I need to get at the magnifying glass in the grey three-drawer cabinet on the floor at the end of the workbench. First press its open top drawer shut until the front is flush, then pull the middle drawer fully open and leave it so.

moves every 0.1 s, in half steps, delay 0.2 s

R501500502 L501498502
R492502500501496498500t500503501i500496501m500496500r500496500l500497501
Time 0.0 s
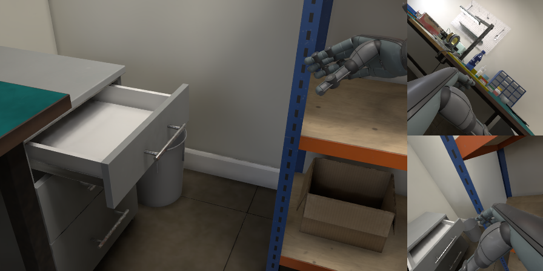C531 R557571432417555508509500600114t518487647i525624648m505625649r485625645l467623622e661518349 L456569245458506590589522540114t518513647i525376648m505376649r485375645l467377622e569528203

R481502497505492495500t500507501i500493501m500493500r500493500l500495503
R464504495508484492500t500510501i500491500m500490500r500490500l500493504
R448504493513478486500t500511500i500490500m500489500r500490500l500494503
R437506496516472483500t500510500i500490500m500489500r500489500l501494503
R431506498520470480500t500510500i500490500m500489500r500489500l500495502
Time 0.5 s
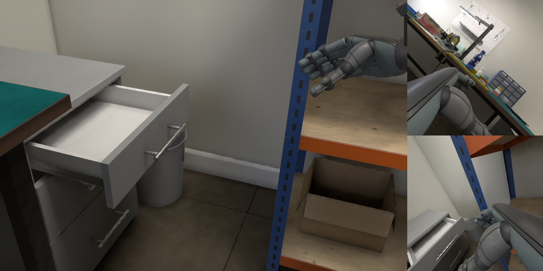C531 R553572431419558505503496600101t518496648i525615649m505616649r485616645l466617626e659519350 L456569245458506590589522540114t518513647i525376648m505376649r485375645l467377622e569528203

R432508500523468479500t500511500i500490500m500489500r500489500l500494502
R433508504523468479500t500511500i500490500m500489500r500490500l500492502
R436508507525470479500t500510500i500489500m500489500r500490500l500490501
R437508513525470479500t500509500i500489500m500489500r500489500l500490500
R440508516527472478500t500509500i500489500m500489500r500489500l500490500
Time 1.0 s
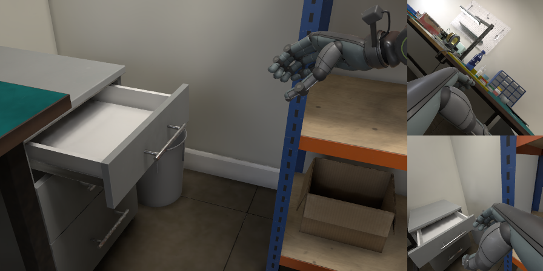C531 R539574430428569498480482596068t518513648i525598649m505598649r485599645l467605630e652529356 L456569245458506590589522540114t518513647i525376648m505376649r485375645l467377622e569528203

R441508518527472478500t500509500i500495500m500495500r500495500l500490500
R441508520527474478500t500498500i500499500m500499500r500495500l500494500
R442508522527474478500t501508498i500493499m500496499l500495500
R442508522527474478500t500501500i500497500m500498500r500498500l500499500
R444508521529474478500t500501500i500499500m500499500l500498500
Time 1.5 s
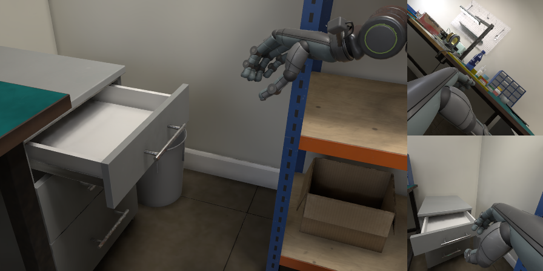C531 R527577433441580499457469584049t518522648i525588649m505588649r485587645l467590630e644539367 L456569245458506590589522540114t518513647i525376648m505376649r485375645l467377622e569528203

R444508521529474478500t500512498i500494499m500497499l500499500
R444508521527472478500t500502500i500501500m500499500
R444508521527472478500m500500501
R445508519525472479500m500502501
R448508516526472481500m500501500
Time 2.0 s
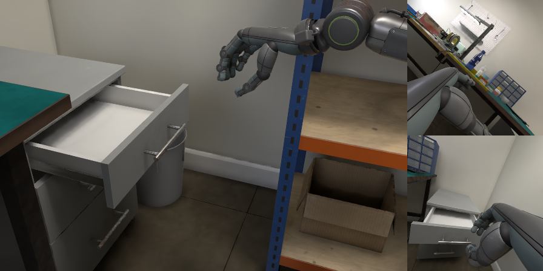C531 R515579438454589507435462566035t518530647i525582649m505584649r485586645l467588630e634547379 L456569245458506590589522540114t518513647i525376648m505376649r485375645l467377622e569528203

R452506513524474481500
R461506510519478485500
R471504508513482488500
R483502505509488494500
hold
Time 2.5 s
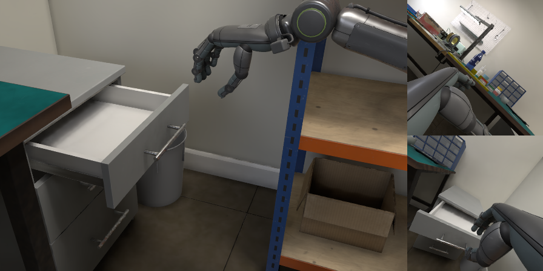C531 R505581441465593515419462545040t518527648i525585649m505585649r485586645l467588630e623552389 L456569245458506590589522540114t518513647i525376648m505376649r485375645l467377622e569528203

hold
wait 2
R501502502 L501502502
R501510502e501510502 L501510502e500512500
R502522501e501524502 L500520500e500522500
R502536501e501538502 L502534499e501536498
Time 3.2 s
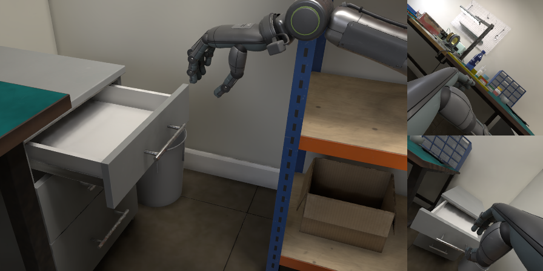C531 R503581442467593516417463541040t518527648i525585649m505585649r485586645l467588630e620553391 L456570245458506590589522540114t518513647i525376648m505376649r485375645l467377622e569528203

R502546501e500546500 L502544499e500546500
R501558502e500550500 L502556501e499554504
R501562502e501552498 L501560502e496558507
R500560500e499552498 L501558502e497556505
R502554499e500552500 L501552502e498554501
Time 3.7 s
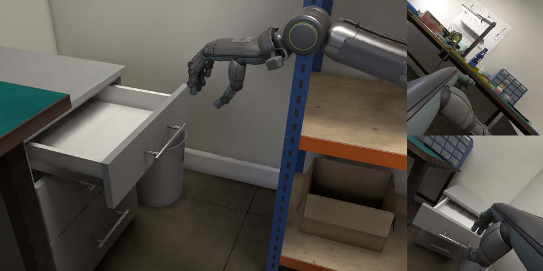C531 R503589442466593516417463541040t518527648i525585649m505585649r485586645l467588630e621560391 L456578245458506590589522540114t518513647i525376648m505376649r485375645l467377622e569536203

R502550499e500552500 L502550501e500552500
R502552501e500552500 L502550501e500552500
R501550502e501552502 L502548499e501550498
R501552502e501552502 L500550500e499552498
R501552502e500552500 L500550500e500552500
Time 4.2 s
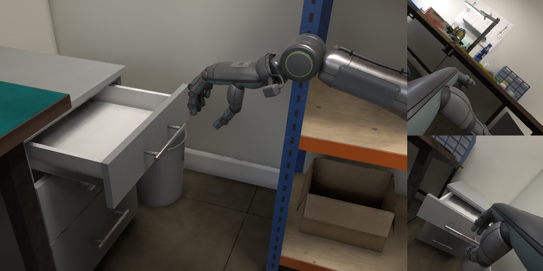C531 R503601442466593516417463541040t518527648i525585649m505585649r485586645l467588630e621572391 L456590245458506590589522540114t518513647i525376648m505376649r485375645l467377622e569548204

R500550500e500552500 L501550502e500552500
R500550500e500552500 L501550502e500552500
R500550500e500552500 L501550502e500552500
R502550501e501552502 L502548501e500552500
R502550501e501552502 L502548501e501550498
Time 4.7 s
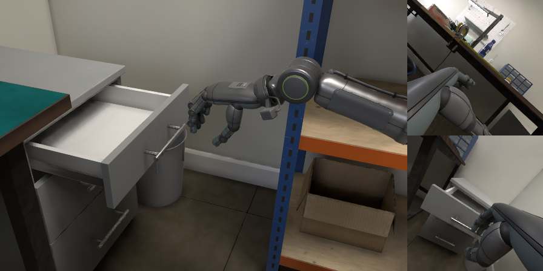C531 R503613442466593516417463541040t518527648i525585649m505585649r485586645l467588630e621583391 L456601245458506590589522540114t518513647i525376648m505376649r485375645l467377622e568559204

R502550501e501552502 L502548501e501550498
R501552502e500552500 L500550500e500552500
R500552500e500552500 L500550500e500552500
R500552500e500552500 L500550500e500552500
R500546500e501552502 L501544502e501548498
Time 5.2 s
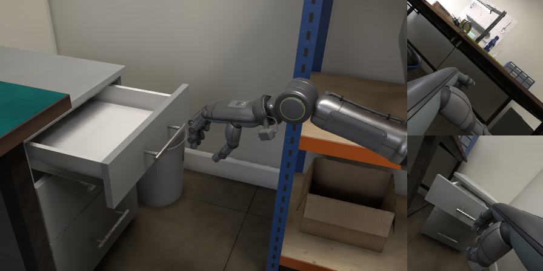C531 R503624442466593516417463541040t518527648i525585649m505585649r485586645l467588630e621594391 L456612245458506590589522540114t518513647i525376648m505376649r485375645l467377622e569570204

R501536502e499552504 L501536502e504542493
R501524502e499538504 L502522501e504530493
hold
L502502499
hold
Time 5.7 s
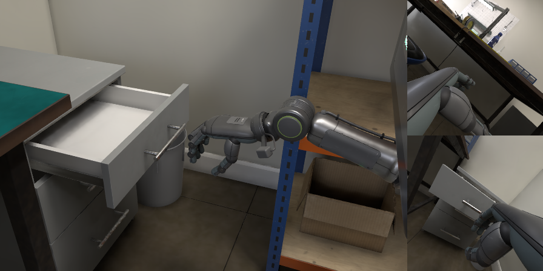C531 R503633442466593516417463541040t518527648i525585649m505585649r485586645l467588630e621606391 L456622245458506590589522540114t518513647i525376648m505376649r485375645l467377622e569580203

hold
R483502507
R464502514501498502500
R447502518
R442502522
R438502523501500502500
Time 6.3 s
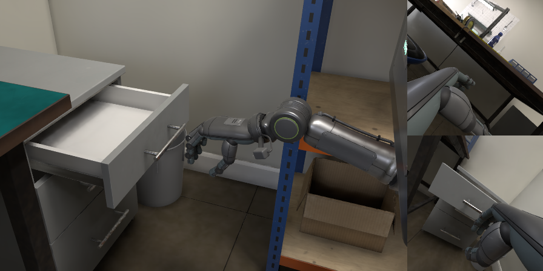C531 R500634443466593516417462541040t518527648i525585649m505585649r485586645l467588630e618606393 L456622245458506590589522540114t518513647i525376648m505376649r485375645l467377622e569581203

R431500527501500504500
R416500533
R397500540501498504500m500504501
R385500543m500505501
R383500544503498503500m500506501
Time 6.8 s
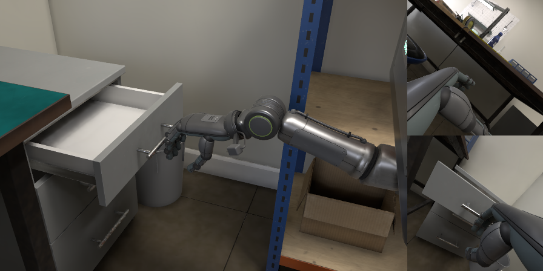C531 R487634448464592517417460540039t518527648i525585649m505581648r485586645l467588630e606609401 L456622245458506590589522540114t518513647i525376648m505376649r485375645l467377622e569581203

R385498541m500506501
R393498539503498503500m500506501
R408496535m500506501
R427496528
R442496522501500502500m500505501
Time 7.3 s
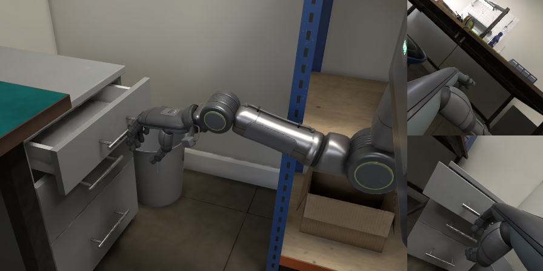C531 R462634457462591518418458539040t518527648i525585649m505583649r485586645l467588630e585609414 L456622245458506590589522540114t518513647i525376648m505376649r485375645l467377622e569581203

R449496518501500504500
R455498516m500504501
R460498515
R474498511
Rm500498500
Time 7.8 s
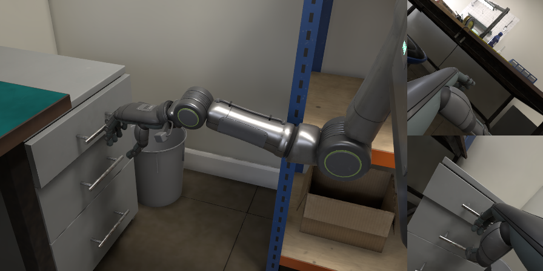C531 R448634461460590518418456538041t518527648i525585649m505587649r485586645l467588630e573606420 L456622245458506590589522540114t518513647i525376648m505376649r485375645l467377622e569581203

hold
Rm500505501
hold
R499504502m500508501
R504508499
R511518493m500509501
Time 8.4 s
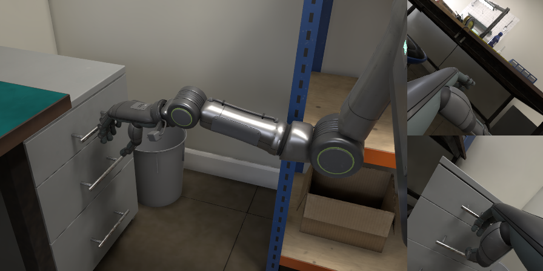C531 R445633463459589519419455538038t518527648i525585649m505581649r485586645l467588630e570606421 L456622245458506590589522540114t518513647i525376648m505376649r485375645l467377622e569581203

R517528487499498498500m500509501
R519534487501496502500m500507501
R516534490505496509500m500501500
R507534496507494517500m500496500
R502538499508494523500m500495500
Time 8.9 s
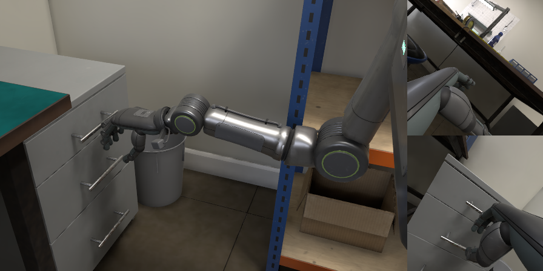C531 R447638461458589519419454537043t518527648i525585649m505591650r485586645l467588630e572607419 L456622245458506590589522540114t518513647i525376648m505376649r485375645l467377622e569581203

R499542502509492527500
R497544503512492528500
R493542504511492524500
R485542506508494521500
R476544511504498514500
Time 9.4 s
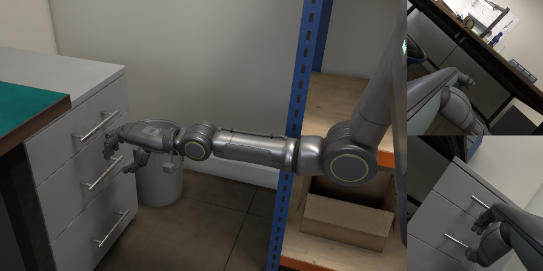C531 R446646461443579522427438529041t518527648i525585649m505586649r485586645l467588630e576607417 L456622245458506590589522540114t518513647i525376648m505376649r485375645l467377622e569581203

R469544515502498508500
R465544516
R466536513
R468532513500500500500
R472526512t500503500i500496500m500496500r500496500l500496500
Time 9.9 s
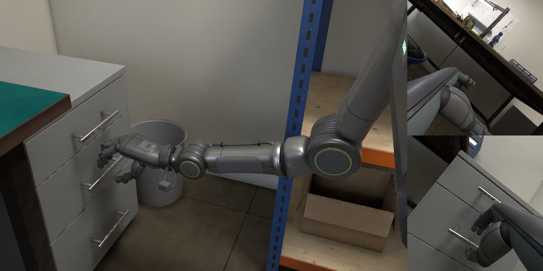C531 R440656463436573523431432525041t518527648i525585649m505586649r485586645l467588630e568606420 L456622245458506590589522540114t518513647i525376648m505376649r485375645l467377622e569581203

R472522512t500504500i500495500m500494500r500495500l500495500
R477518508t500504500i500495500m500494500r500495500l500495500
R483512507t500504500i500495500m500494500r500495500l500495500
R491508505t500504500i500495500m500494500r500495500l500495500
R493508504t500504500i500495500m500494500r500495500l500495500
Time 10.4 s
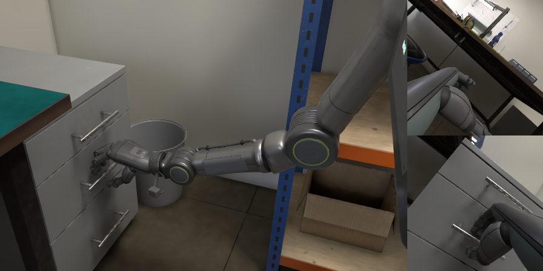C531 R434661465436573523431432525031t518531648i525580649m505580650r485581645l467583630e558602423 L456622245458506590589522540114t518513647i525376648m505376649r485375645l467377622e569581203

R495508503t500504500i500495500m500494499r500495500l500495500
R492506502t500504500i500495500m500494499r500495500l500495500
R497506503t499504500i500495500m500494500r500495500l501495500
Rt499504500i500494500r500495500l501495500
Rt500504500i500494500m500495500r500495500l500495500
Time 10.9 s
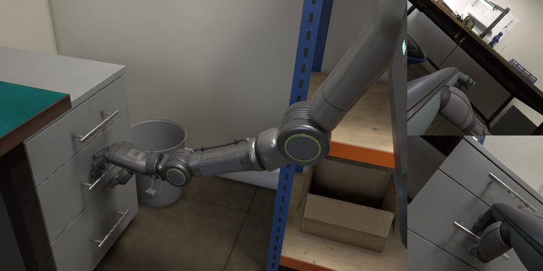C531 R432663466436573523431432525017t518537648i525572649m505570649r485573645l467575630e554601424 L456622245458506590589522540114t518513647i525376648m505376649r485375645l467377622e569581203

R500498500t500505500i500494500m500495500r500495500l500495500
Rt500505500i500494500m500495500r500495500l500495500
Rt500505500i500495500m500496500r500495500l500499500
R504500499t500505500r500496500l500501500
R515500496t500505500
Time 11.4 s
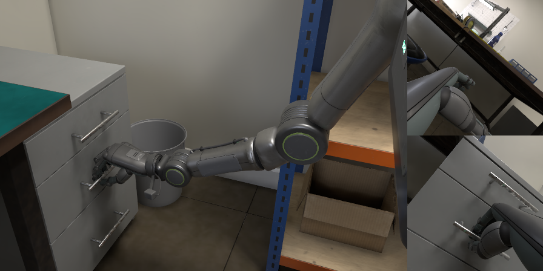C531 R432663466436573523431432525002t518543648i525563650m505563649r485565645l467568630e553600424 L456622245458506590589522540114t518513647i525376648m505376649r485375645l467377622e569581203

R528500490t500505500i500498499
R540500485t501507498i499492498m500498499r500498499l501498500
R549500483t502520491i498482493m500494497r501494497l501497499
R568500476t504532483i498473489m501489494r501491496
R591500467t504533482i498470487m501487493r502490496l501495499
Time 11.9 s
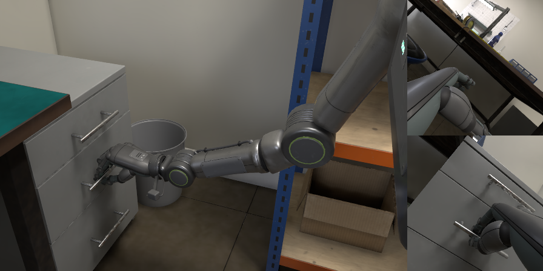C531 R434663465436573523431432525000t518551648i525569652m505563650r484567647l466571631e556602423 L456622245458506590589522540114t518513647i525376648m505376649r485375645l467377622e569581203

R609500460l501497499
R620500460498502501500t505533482i500474489m501491495r501493497
R627500456m501492496l501497499
R633500454498500499500
R634500452498500499500
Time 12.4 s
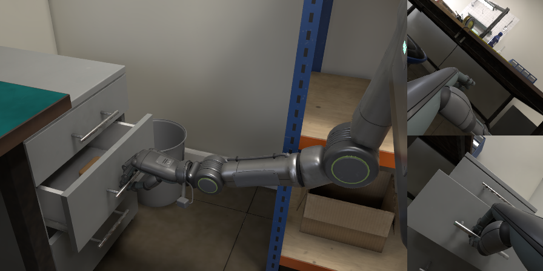C531 R454663458437574523431432525000t519552646i526564650m505559648r485563646l467569630e576608415 L456622245458506590589522540114t518513647i525376648m505376649r485375645l467377622e569580203

R634500452
R634500452
R634500452498500499500
R634500452
R634500452
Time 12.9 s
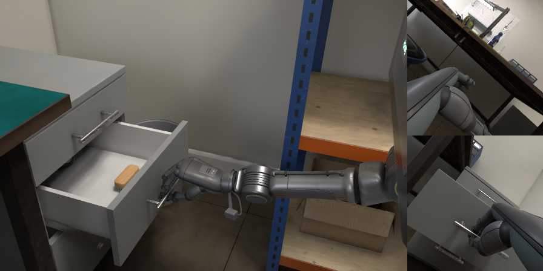C531 R481663448437575523430433525000t519551646i526564650m505558648r484563645l467569630e603609402 L456622245458506590589522540114t518513647i525376648m505376649r485375645l467377622e569581203

R634500452498502499500
R632500452
R633500454
R629500455498500499500
R616500461
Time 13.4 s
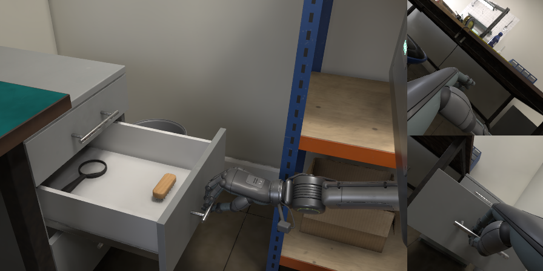C531 R509663438439576523429435526000t519551646i526564650m505558648r485563645l467569630e626604389 L456622245458506590589522540114t518513647i525376648m505376649r485375645l467377622e569581203

R598500465
R578500473t503535482m501494497
R563500479
R554500484
R548500485
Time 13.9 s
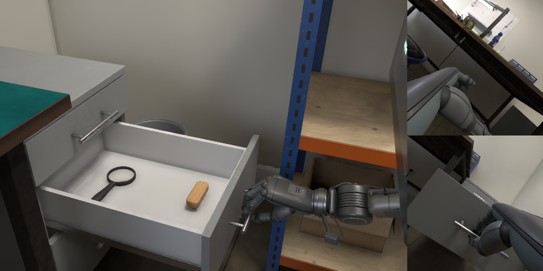C531 R531663430439576522428435525000t519551646i526564650m505558648r485562645l467568630e642595379 L456622245458506590589522540114t518513647i525376648m505376649r485375645l467377622e569581203

R544500486
R540500487
R527500493
hold
R514500498498502499500t504533482i496474488m500491494r501493497
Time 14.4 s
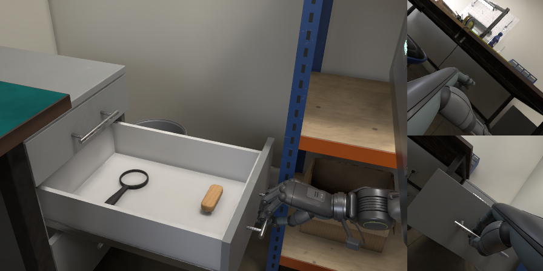C531 R539663426439576522428435525000t519551646i526564651m506559649r484563646l467569630e648591375 L456622245458506590589522540114t518513647i525376648m505376649r485375645l467377622e569581203

hold
hold
hold
R512498497t501517493i498487495m500495498r501496498l500499500
R510496499t500499500i500499500m500499500r500499500l500499500
R508494500i500501500m500501500r500501500l500501500
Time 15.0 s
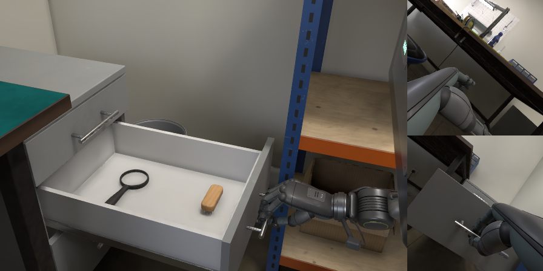C531 R539663426439576522428435526000t520552646i527564650m505559648r484563646l467569630e649591375 L456622245458506590589522540114t518513647i525376648m505376649r485375645l467377622e569581203

R506492500
R504490501t500500499m500500499r500500499l500501500
Ri500499499m500499498r500500499l500501500
R502490499t500496499i500504499m501503498r500504499l500505500
R504488499t499491500i500509498m501511499r501507499l500507500
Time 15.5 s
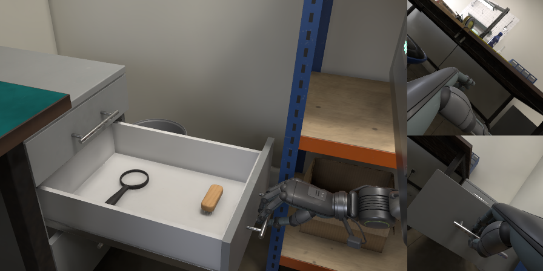C531 R540663426440577522428436527000t520548647i527567651m505562650r484567647l468571630e649590375 L456622245458506590589522540114t518513647i525376648m505376649r485375645l467377622e569581203

R514482496t499485501i498512498m501512499r502508499l500508500
R525478491t498482501i498510499m500514498r502511498l500509500
R534476489t499487501i499508500m499512500r501511499l500510500
R538476486t500490501i500508501m499511501r500511500l499512500
R541478485t500491500i500509500m499509501r499510500l499512500
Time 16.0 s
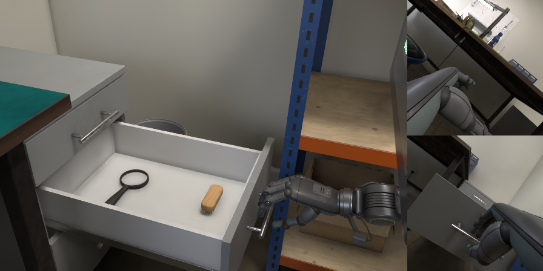C531 R543659425440577522428436527031t518530647i525579649m506578648r486578644l468582630e651589373 L456622245458506590589522540114t518513647i525376648m505376649r485375645l467377622e569581203

R547480483t500490500i500510500m500510501r500510500l500511500
R559480480t500492500i500509500m500508500r500509500l500508500
R567480478t500496500l500504500
R563482479t500499500r500502500l500500499
R549486483
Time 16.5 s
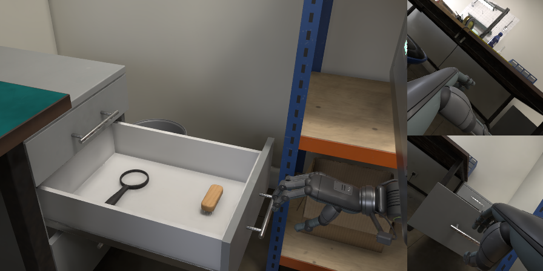C531 R553655422440577522428436527059t518516648i525593649m505593649r485594645l467599630e658582368 L456622245458506590589522540114t518513647i525376648m505376649r485375645l467377622e569581203

R528492490l500499500
R514496496
hold
hold
hold
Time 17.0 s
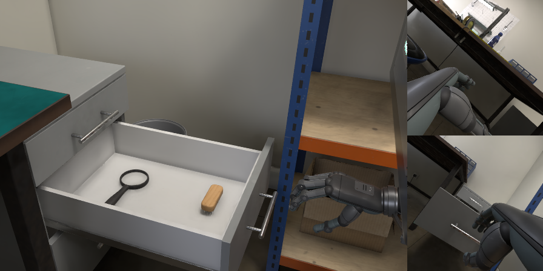C531 R561652419439576522428436527061t517516648i525595649m505594649r485595645l467598630e664575365 L456622245458506590589522540114t518513647i525376648m505376649r485375645l467377622e569581203

hold
hold
hold
hold
hold
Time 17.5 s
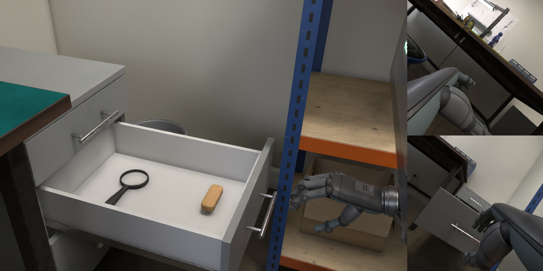C531 R561652419440577522428436527061t517516648i525595649m505594649r485595645l467598630e664575365 L456622245458506590589522540114t518513647i525376648m505376649r485375645l467377622e569581203

hold
hold
hold
hold
hold
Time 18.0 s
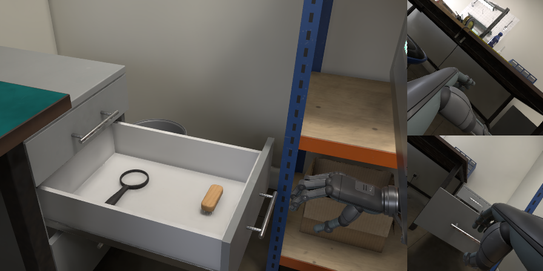C531 R561652419440577522428436527061t517516648i525595649m505594649r485595645l467598630e664575365 L456622245458506590589522540114t518513647i525376648m505376649r485375645l467377622e569581203

done
